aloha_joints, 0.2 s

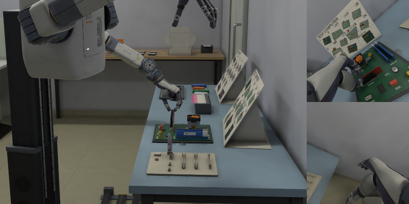R joints 112 18 -78 112 -100 102 -89, 451 17 1336, 0 0 -100, 100 0 0, 96, tips 15 -12 123, 21 106 124, 4 106 125, -13 107 122, -28 104 102. L joints 106 130 -137 97 -86 21 152, 227 633 910, 4 2 -100, -98 -21 -4, 12, tips 16 -34 123, 23 -61 125, 6 -62 124, -10 -41 65, -21 -39 59. Torso joints 845. Base. Camera 749 -1410 1431, -28 93 -23, 96 29 0
[1.853, 2.261, -2.386, 1.689, -1.507, 0.359, 2.647, 0.13, 0.016, -0.034, 0.123, 0.023, -0.061, 0.125, 0.006, -0.062, 0.124, -0.010, -0.041, 0.065, -0.021, -0.039, 0.059, 1.961, 0.317, -1.365, 1.953, -1.753, 1.773, -1.550, 1.00, 0.015, -0.012, 0.123, 0.021, 0.106, 0.124, 0.004, 0.106, 0.125, -0.013, 0.107, 0.122, -0.028, 0.104, 0.102, 0.845, 0.000, 0.000, 0.000]

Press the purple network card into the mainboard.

[1.829, 2.263, -2.351, 1.706, -1.509, 0.376, 2.663, 0.02, 0.016, -0.039, 0.122, 0.023, -0.058, 0.124, 0.006, -0.060, 0.124, -0.010, -0.041, 0.065, -0.021, -0.039, 0.059, 1.961, 0.315, -1.366, 1.950, -1.754, 1.773, -1.550, 1.00, 0.015, -0.012, 0.123, 0.021, 0.106, 0.124, 0.004, 0.106, 0.125, -0.013, 0.107, 0.122, -0.028, 0.104, 0.102, 0.845, 0.000, 0.000, 0.000]
